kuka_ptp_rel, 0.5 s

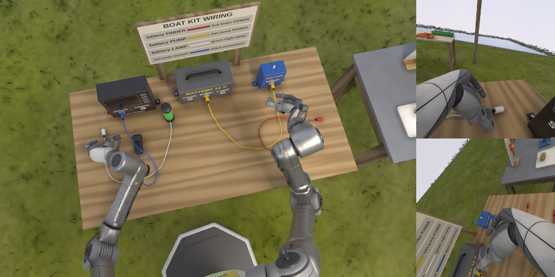R joints 20 31 12 135 22 -106 124, 597 -416 305, 80 45 -40, 22 -84 -50, 16, tips 16 28 122, 17 74 124, 7 47 80, -11 43 72. L joints 30 18 -37 85 -22 -89 138, 736 231 47, 68 -8 -73, -11 -99 0, 16, tips 16 -28 122, 18 -73 124, 7 -47 80, -11 -44 72. Torso joints 796. Base. Camera 288 -77 1257, 25 -9 -97, -33 -94 0

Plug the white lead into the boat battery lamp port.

R: PTP_REL {A1 -0.02, A2 0.01, A3 0.03, A4 0.12, A5 0.02, A6 -0.07, A7 0.02}
R: GRIP(16.2)
L: PTP_REL {A1 3.89, A2 -2.42, A3 -0.35, A4 -12.08, A5 1.54, A6 5.60, A7 1.31}
L: GRIP(15.8)
